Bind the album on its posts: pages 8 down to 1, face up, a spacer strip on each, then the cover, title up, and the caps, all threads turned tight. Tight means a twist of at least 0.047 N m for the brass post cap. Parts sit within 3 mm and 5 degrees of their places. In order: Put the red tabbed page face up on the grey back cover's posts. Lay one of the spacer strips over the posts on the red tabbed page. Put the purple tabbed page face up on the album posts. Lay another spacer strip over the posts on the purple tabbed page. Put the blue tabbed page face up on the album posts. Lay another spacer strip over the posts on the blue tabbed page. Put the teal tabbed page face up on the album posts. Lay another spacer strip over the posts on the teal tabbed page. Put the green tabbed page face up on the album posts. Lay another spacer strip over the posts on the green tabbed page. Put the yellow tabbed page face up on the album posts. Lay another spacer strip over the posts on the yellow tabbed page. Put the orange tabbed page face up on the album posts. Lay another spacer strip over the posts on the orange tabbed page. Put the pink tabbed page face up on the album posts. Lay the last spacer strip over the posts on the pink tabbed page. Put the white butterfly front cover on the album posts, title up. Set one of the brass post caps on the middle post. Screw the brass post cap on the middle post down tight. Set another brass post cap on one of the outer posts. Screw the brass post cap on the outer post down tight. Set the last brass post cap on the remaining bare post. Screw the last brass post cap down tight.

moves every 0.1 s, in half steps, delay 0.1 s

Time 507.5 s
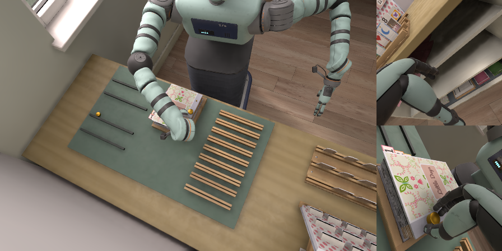C567 R474744355500600500485500599027t513520605i518559605m503559606e440689391 L624777386500600501526499597081t513510603i518411604m503410605e636712478

R498498503500398500500e531464500
R498498503500398500500
R498498503500400500500
R501498503500400500500
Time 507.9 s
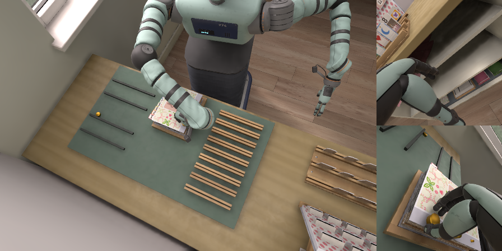C567 R474744355500600501420500560027t513520605i518559605m503559606e447679392 L624777386500600501526499597081t513510603i518411604m503410605e636712478

R501496503498400499500
R499496502498400499500e464474513
R499496502500400500500
R499498502500400500500
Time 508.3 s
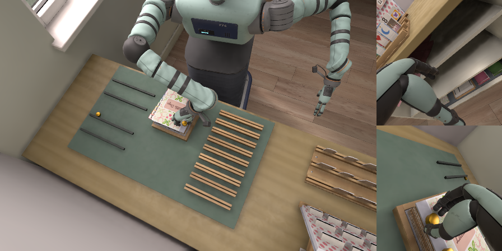C567 R474744355500600500401500487027t513520605i518559605m503559606e442671394 L624777386500600501526499597081t513510603i518411604m503410605e637712478

R500496504500400500500
R500496504500400500500e429494526
R499498502501400498500
R499498502501400498500
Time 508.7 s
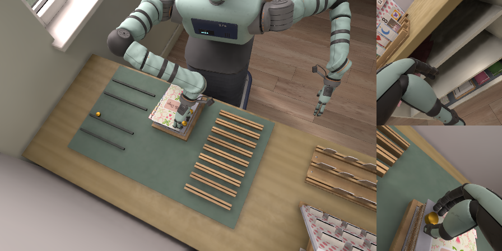C567 R475744355499600500439499421027t513520605i518559605m503559606e429667399 L624777386500600501526499597081t513510603i518411604m503410605e637712478

R498498503499402497500
R498498503499406497500
R497496501499428497500
R497496501499454497500
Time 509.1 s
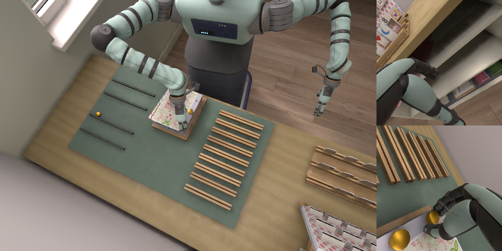C567 R475744355499600500507500400027t513520605i518559605m503559606e412670407 L624777386500600501526499597081t513510603i518411604m503410605e637712478

R497498501501478498500
hold
hold
hold
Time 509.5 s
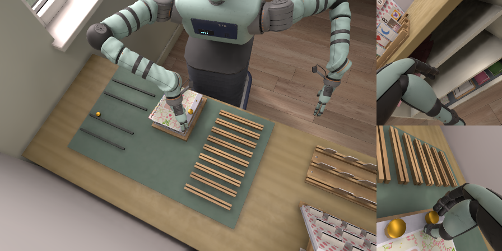C567 R474744355500600500522500402027t513520605i518559605m503559606e408671410 L624777386500600501526499597081t513510603i518411604m503410605e637712477

Rt499507500i500495500m500494500
hold
Rt500506500i500495500m500494500
Rt500501500i500495500m500494500
Ri500500499m500494500
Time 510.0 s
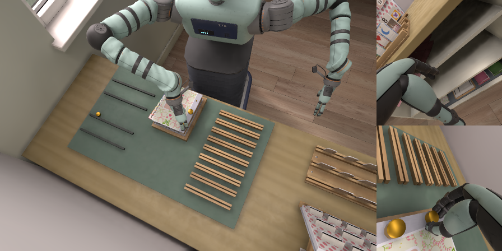C567 R474744355500600500521500402018t512524605i518556605m503554606e408671410 L624777386500600501526499597081t513510603i518411604m503410605e637712477

Ri500500499m500494499
Rt501507498i500496499m500499499
Rt501512497i500492499m500499498
Rt501513496m500498498
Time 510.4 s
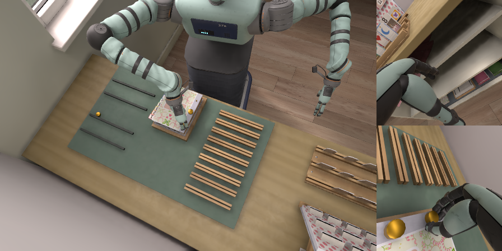C567 R474744355500600500521500402016t512524605i518555605m503550606e408671410 L624777386500600501526499597081t513510603i518411604m503410605e637712477

Rt501511497i499492498
R501496503500508500500
R501496503500520500500
R501496503500546500500
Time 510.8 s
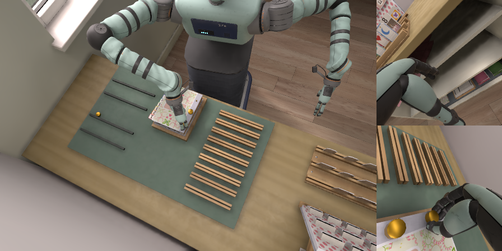C567 R474744355500600500519500402014t512526604i518555606m503550605e408671410 L624777386500600501526499597081t513510603i518411604m503410605e637712478

R502496501499580502500t502512497i500491498m501497499
R500496500499600502500t502514496i500490497m501496499
R500496500499608502500
R500498500499610502500t503516495i499491497
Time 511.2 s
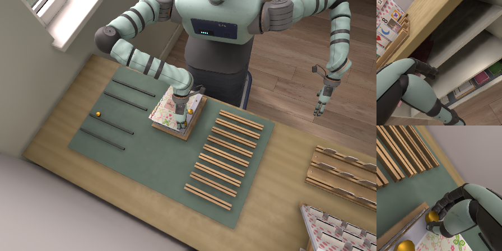C567 R474744355500600500466500406014t511525605i518554606m504550605e419669403 L624777386500600501526499597081t513510603i518411604m503410605e637712478

R500496500499608502500
R499496502500608500500t504515495
R497498501500610500500
R497498501499610502500
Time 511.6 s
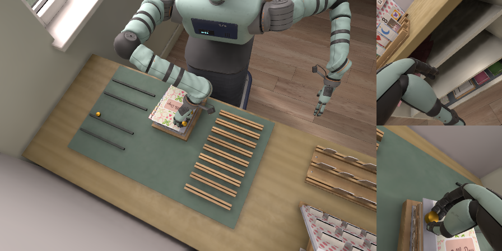C567 R475744355500600500408500461014t511525605i518553605m504550605e436669396 L624777386500600501526499597081t513510603i518411604m503410605e637712477

R497496501499608502500
R497496501500608500500e530542486
R496498502500608500500t505516495
R496498502500608500500
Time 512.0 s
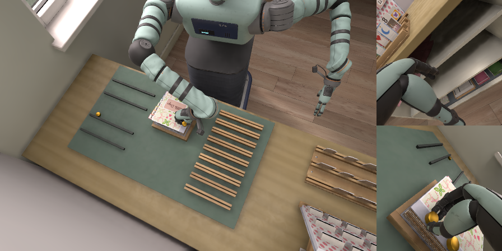C567 R475744355500600500409500541014t511525605i518553605m504550605e446676392 L624777386500600501526499597081t513510603i518411604m503410605e637712478

R494496501500608500500
R494496501498610499500
R493498503498610499500
R493498503500608500500e441566508
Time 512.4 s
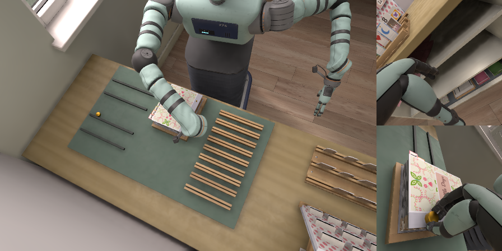C567 R475744355500600500468500595014t512525605i518553605m504550605e444685391 L624777386500600501526499597081t513510603i518411604m503410605e637712478

R495496504500608500500
R495498504501610498500
R494498506501610498500
R496496507501610498500
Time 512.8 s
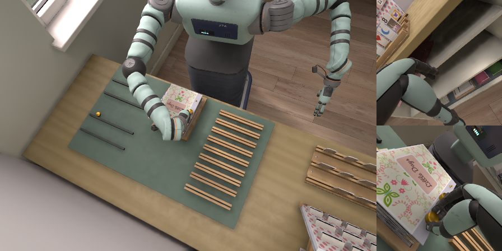C567 R475744355499600500547500588014t512525605i518553605m504550605e429700394 L624777386500600501526499597081t513510603i518411604m503410605e636712478

R497496505498610499500e443598554
R497496505498610499500
R497496505499610497500
R497496505499594497500
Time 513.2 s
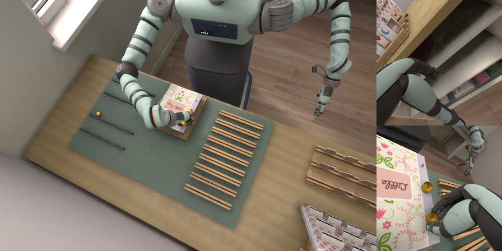C567 R475744355499600500597501526014t511525605i518553605m504551606e417720405 L624777386500600501526499597081t513510603i518411604m503410605e636712478

R497496505499566497500t507516495m500495497e494548532
R498496503499538497500
hold
hold
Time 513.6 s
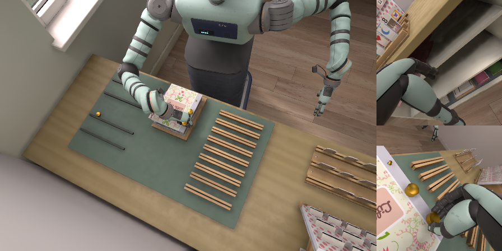C567 R475744355500600500597500474014t509526604i518553605m504552605e414731412 L624777386500600501526499597081t513510603i518411604m503410605e636712478

Rt510515496m500494498
hold
R500496504500506500500
R500496504500518500500
R500496504500524500500
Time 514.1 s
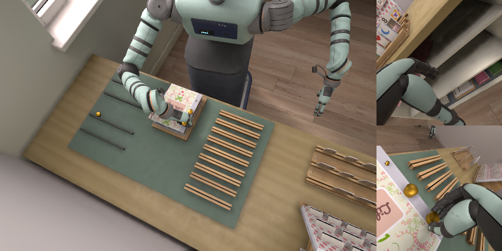C567 R475744355501600500596500472014t509526604i518553605m503551605e414731413 L624777386500600501526499597081t513510603i518411604m503410605e637712478

R498496503500526500500
R498496503500526500500
R499496502497528501500
R499496502497522501500
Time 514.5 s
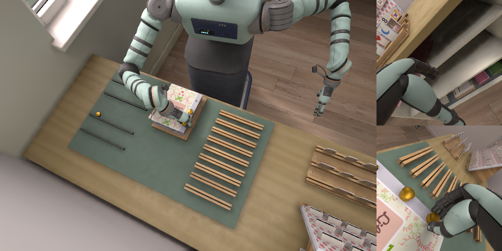C567 R475744355500600501589500455014t511526605i519553605m503552606e414734415 L624777386500600501526499597081t513510603i518411604m503410605e637712478

R497496501500510500500
hold
Rt505514495m501491496
hold
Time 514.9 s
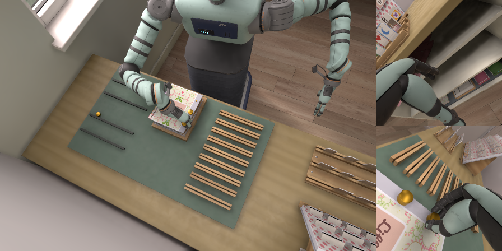C567 R475744355500600500584500446015t515525605i519553605m503554606e414735415 L624777386500600501526499597081t513510603i518411604m503410605e637712477

Rt502507498i499496499m500496498
Rt499500500i500499500m499500500
Rt499499500i500501500m500501500
Rt500498500i500502500m500502500
Rt500498500i500502500m500502500
Rt500498500i500503500m500503500
Rt500494500i499507500m500507500
Rt499495500i499507500m500505500
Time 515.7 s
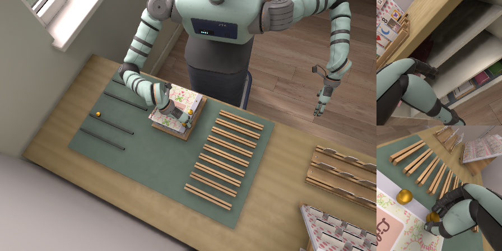C567 R474744355500600500584500446021t514523605i519556606m503557606e414734415 L624777386500600501526499597081t513510603i518411604m503410605e637712477

Ri499503500m500503499
hold
Rt499499500
hold
R501496503
R501492503
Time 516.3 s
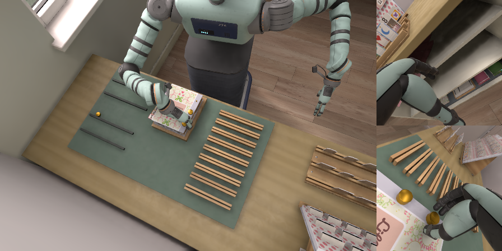C567 R474744355500600500584500446030t513518605i518561606m503561605e414734415 L624777386500600501526499597081t513510603i518411604m503410605e637712477

R498480503
R493468503
R480466506
R456472513
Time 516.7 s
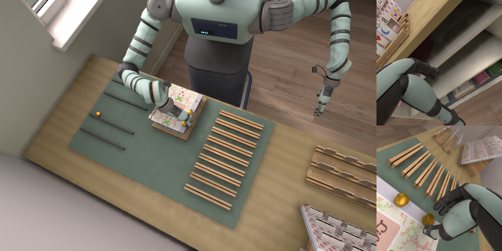C567 R474739355500600500584500446030t513518605i518561606m503561605e413732414 L624777386500600501526499597081t513510603i518411604m503410605e637712477

R430480517
R406494521
R395502524
R391502526
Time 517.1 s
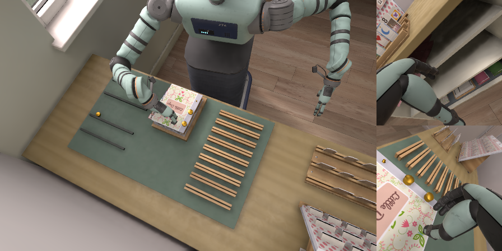C567 R457737359500600500584500446030t513518605i518561606m503561605e404730421 L624777386500600501526499597081t513510603i518411604m503410605e637712478

R391502526
R392504524e460492555
R392504524e467490552
R392506524500496500500
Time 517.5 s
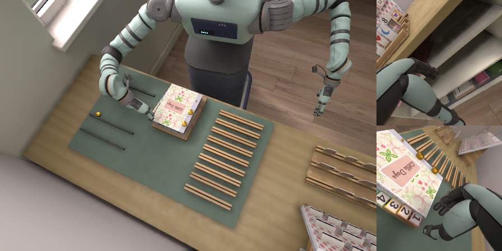C567 R433738364501600500584499446030t513518605i518561606m503561605e394728434 L624777386500600501526499597081t513510603i518411604m503410605e637712477

R392510524502492501500
R392516524501488503500
R392516524499484502500
R395518524500482500500
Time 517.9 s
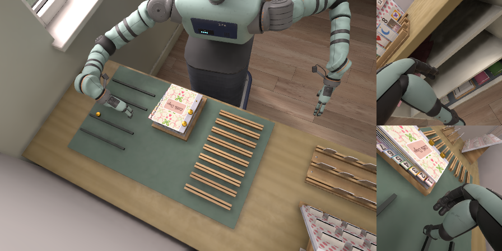C567 R409741369501600499588499452030t513518605i518561606m503561605e387723444 L624777386500600501526499597081t513510603i518411604m503410605e637712477

R395518524502482501500
R395518524501482503500
R398518523501482503500
R403516522501484503500
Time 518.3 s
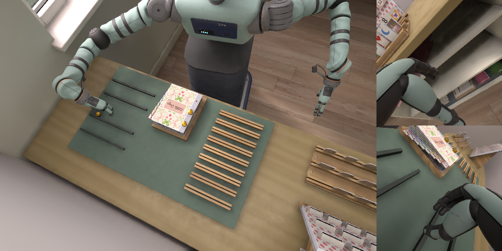C567 R386746374501600500594499465030t513518605i518561606m503561605e383715448 L624777386500600501526499597081t513510603i518411604m503410605e637712477

R422514519501488503500
R447508514501492503500
R471502508501494503500
R491498504
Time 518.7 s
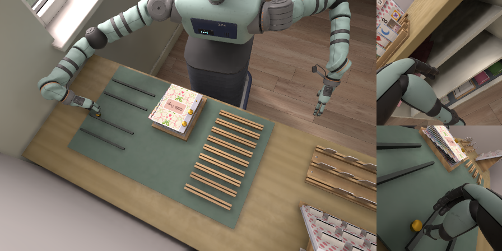C567 R370749377501600500596499473030t513518605i518561606m503561605e383708443 L624777386500600501526499597081t513510603i518411604m503410605e637712477

hold
R502498501
hold
R502500501
R501506503
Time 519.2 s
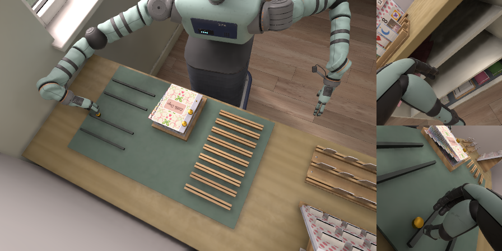C567 R370749377500600500596500474030t513518605i518561606m503561605e383708442 L624777386500600501526499597081t513510603i518411604m503410605e637712477

R502514504
R502524504
R501532506
R501536506
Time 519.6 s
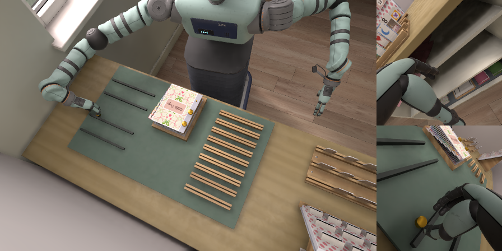C567 R370753377500600500596500474030t513518605i518561606m503561605e384710442 L624777386500600501526499597081t513510603i518411604m503410605e637712477

R502530504e506524494
R501522503
R502514501
R502506501
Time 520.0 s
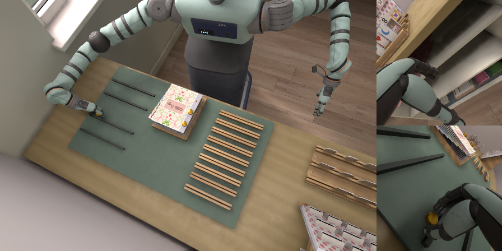C567 R370760378500600500596500474030t513518605i518561606m503561605e385714442 L624777386500600501526499597081t513510603i518411604m503410605e637712477

R501502503
Rm501500500
hold
hold
Rt500506500i500494500m500495500
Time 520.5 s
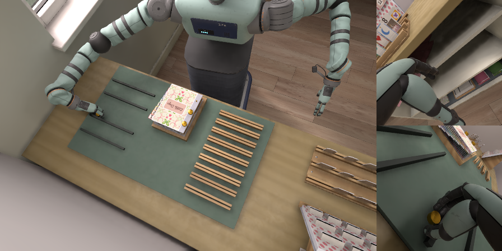C567 R370761378500600500596500474030t513518605i518561606m504561605e385714442 L624777386500600501526499597081t513510603i518411604m503410605e637712477

R502496501
Ri500494500m500495500
Rt500506500i500493500m500495500
Rt500505500i500494500m500495500
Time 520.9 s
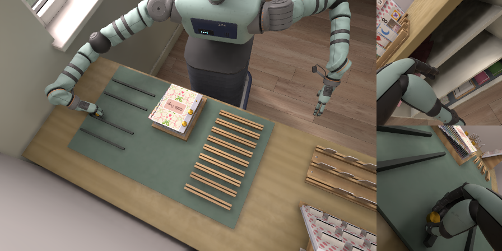C567 R370761378500600500596500474020t513523605i518555606m504556605e385714442 L624777386500600501526499597081t513510603i518411604m503410605e637712477

Rt500501500i500498500m500495500
Ri500499499m500494500
Rm500496499
Rt501509498i500493498m500499499
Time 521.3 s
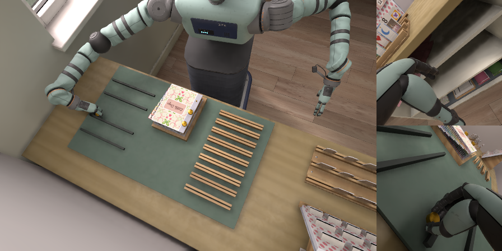C567 R370761378500600500596500474017t513523605i518553606m504552606e385714442 L624777386500600501526499597081t513510603i518411604m503410605e637712477

Rt501513497i499490498m500498498
Rt501516496i499489497m500497498
Rm500496498
Rt501514496
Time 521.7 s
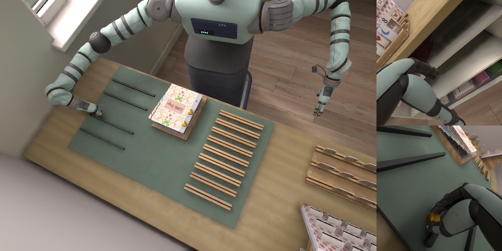C567 R370761378500600500596500474015t512525605i518552606m504553605e385714442 L624777386500600501526499597081t513510603i518411604m503410605e637712477

hold
hold
R499494502
R499490502
R502482501
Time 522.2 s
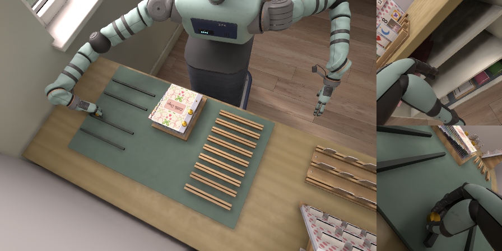C567 R370761378500600500596500474015t512525605i518552606m504553605e385714442 L624777386500600501526499597081t513510603i518411604m503410605e637712477

R502474501
R505470503500498500500
R512468503500494500500
R533470504500486500500
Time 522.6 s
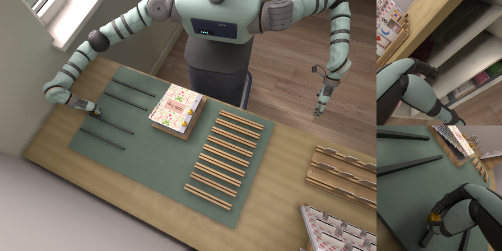C567 R370757378500600500597500474014t512525605i518552606m504552605e384712442 L624777386500600501526499597081t513510603i518411604m503410605e637712477

R553474505500476500500
R571478507500468500500
R582480509499464497500
R586480509499462497500
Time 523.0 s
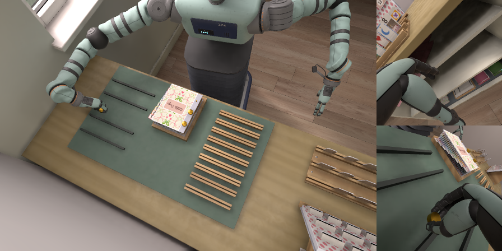C567 R381751379499600500600501491014t512525605i518552606m504553605e383711445 L624777386500600501526499597081t513510603i518411604m503410605e637712477

R587480508501462498500
R586482507501460498500
R586482507501460498500
R587480508500462500500t503513496e510506473
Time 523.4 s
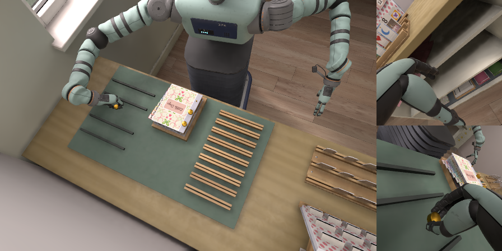C567 R399748380500600500598500520014t512525605i518552606m504553605e383710444 L624777386500600501526499597081t513510603i518411604m503410605e637712477

R587480508498462499500e513508468
R585480508499460497500e516504463
R585480508501460498500
R586480507501462498500
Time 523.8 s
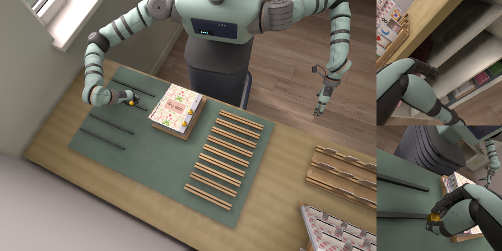C567 R418744382500600500588500548014t513525605i518552606m504552605e386711438 L624777386500600501526499597081t513510603i518411604m503410605e637712477

R586480507501462498500
R586482507501462498500
R588484506498462499500
R595486503498462499500
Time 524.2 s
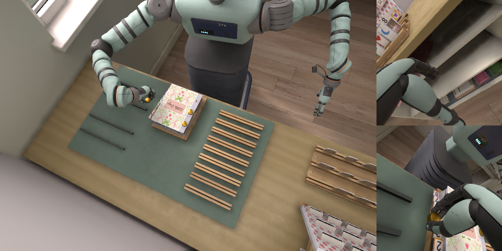C567 R437740383500600501570500572014t513525605i518552606m504552605e391710427 L624777386500600501526499597081t513510603i518411604m503410605e637712477

R602488500501462498500
R604492500501462498500
R605494498498462499500e575500429
R606492496498462499500e586496431
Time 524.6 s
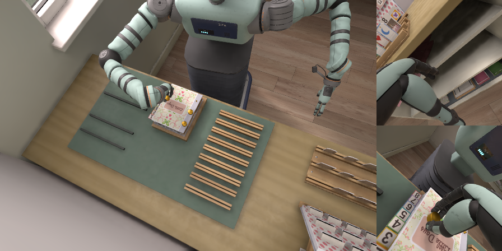C567 R459739383500600501546500589014t513525605i518552606m504552605e403709412 L624777386500600501526499597081t513510603i518411604m503410605e637712477

R604492497501464498500
R595496499499466497500
R583500500498470499500
R555502499498480499500
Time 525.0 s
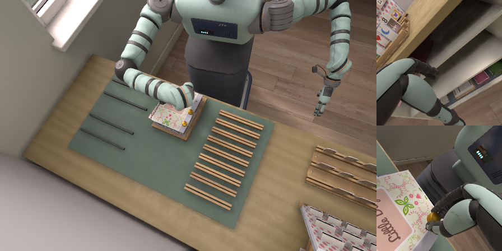C567 R482738382500600501519499598014t513525605i518552606m504552605e423707398 L624777386500600501526499597081t513510603i518411604m503410605e637712478

R526502500499490497500
R506500502
hold
R498498503
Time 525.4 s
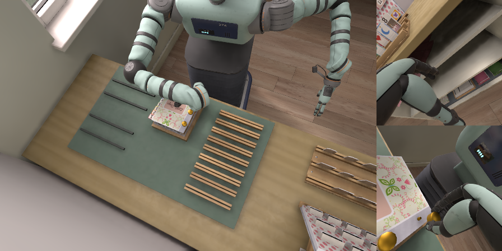C567 R490739381500600500509500600014t513525605i518552606m504552605e431705395 L624777386500600501526499597081t513510603i518411604m503410605e637712478

hold
hold
hold
R496498502
R493500503
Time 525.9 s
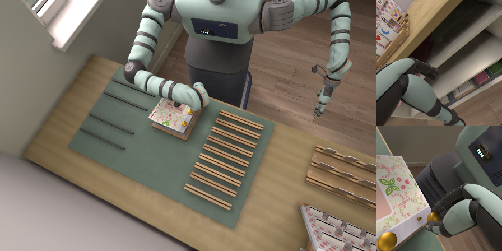C567 R490739381500600500509500600014t513525605i518552606m504552605e430705395 L624777386500600501526499597081t513510603i518411604m503410605e637712478

R489504502502500501500
R487506501
R487508501
R489510502
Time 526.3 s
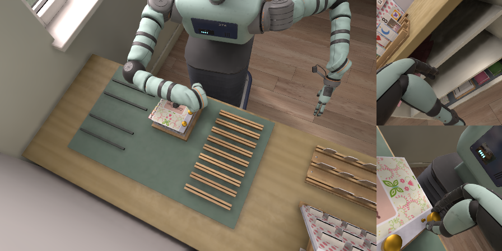C567 R489740381500600501509499600014t513525605i518552606m504552605e429706395 L624777386500600501526499597081t513510603i518411604m503410605e637712478

R493508503502500501500
R496506502
R499506502
R499504502
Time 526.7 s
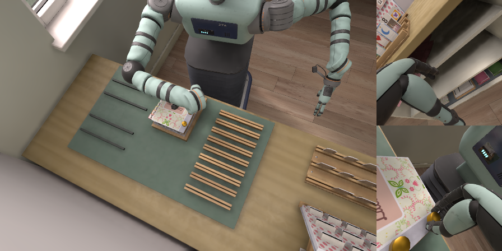C567 R487743381499600502509498600014t513525605i518552606m504552605e428707396 L624777386500600501526499597081t513510603i518411604m503410605e637712478

hold
R498500503
hold
hold
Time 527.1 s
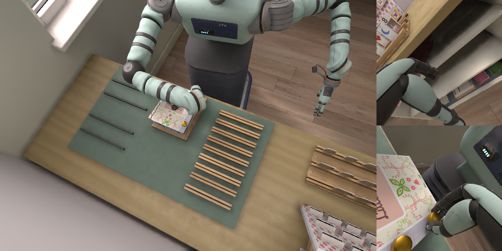C567 R487744381499600502509498600014t513525605i518552606m504552605e428707396 L624777386500600501526499597081t513510603i518411604m503410605e637712478

hold
R499496502497514498500
R500496504496532500500
R500496504497562501500e478572527
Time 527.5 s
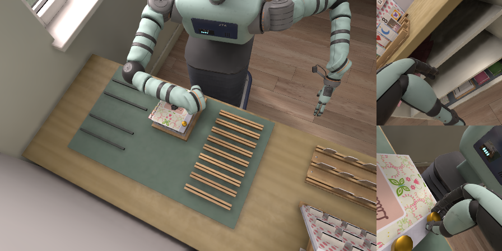C567 R487744381500600501513499599014t513525605i518552606m504552605e427709396 L624777386500600501526499597081t513510603i518411604m503410605e637712478

R501496503498588499500
R501496503498600499500
R500496504500602500500e491596556
R501498503503602499500
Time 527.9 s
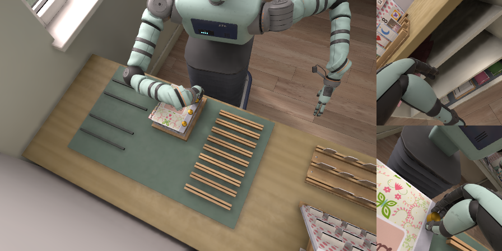C567 R487744381500600499567500574014t513525605i518552606m504552605e422727405 L624777386500600501526499597081t513510603i518411604m503410605e637712478

R501498503501604498500
R501496503500604500500t500514496m500498500e492552550
R499496502502598501500e477522537
R499496502500574500500e473504523
